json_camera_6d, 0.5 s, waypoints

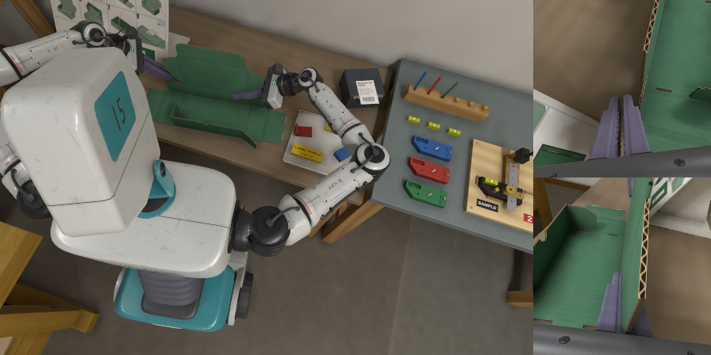R -99 -272 1045, -87 2 49, 18 -91 36, 3. L -321 -336 1060, 57 19 80, 19 92 -35, 5. Base. Camera 929, 5 -36 -93
{"right": {"position": [-0.099, -0.272, 1.045], "rotation": [-0.458, -0.404, -0.792, 0.180, -0.915, 0.362], "gripper": 0.003}, "left": {"position": [-0.321, -0.336, 1.060], "rotation": [0.801, -0.349, -0.486, 0.187, 0.917, -0.352], "gripper": 0.005}, "base": [0.000, 0.000, 0.000]}

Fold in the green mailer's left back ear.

{"right": {"position": [-0.099, -0.268, 1.052], "rotation": [-0.449, -0.406, -0.796, 0.177, -0.913, 0.366], "gripper": 0.000}, "left": {"position": [-0.291, -0.297, 1.066], "rotation": [0.737, -0.197, -0.646, -0.068, 0.930, -0.362], "gripper": 0.062}, "base": [0.000, 0.000, 0.000]}
